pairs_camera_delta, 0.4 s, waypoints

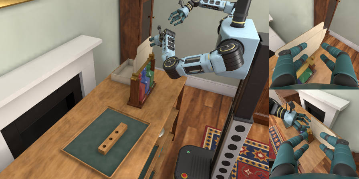R 281 -502 1521, -75 66 4, -43 -52 74, 29, tips 19 -23 131, 19 23 131, -19 23 131, -19 -23 131. L 146 -339 1493, -28 -2 96, 94 -18 28, 36, tips 19 27 131, 19 -26 131, -19 -26 131, -19 26 131. Base. Camera 937, 2 -82 -58

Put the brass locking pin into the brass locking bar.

R: position x=+0 y=+0 z=-1 rotation rx=+0.0 ry=+0.0 rz=+0.1 grip=+1 thumb thumb_x=+0 thumb_y=+0 thumb_z=+0 index index_x=+0 index_y=+0 index_z=+0 middle middle_x=+0 middle_y=+0 middle_z=+0 | L: position x=+32 y=+12 z=-78 rotation rx=+0.0 ry=-0.1 rz=-0.2 grip=+24 thumb thumb_x=+0 thumb_y=+12 thumb_z=+0 index index_x=+0 index_y=-13 index_z=+0 middle middle_x=+0 middle_y=-12 middle_z=+0 ring ring_x=+0 ring_y=+13 ring_z=+0 | base forward=+0 left=+0 turn_left=+0.0
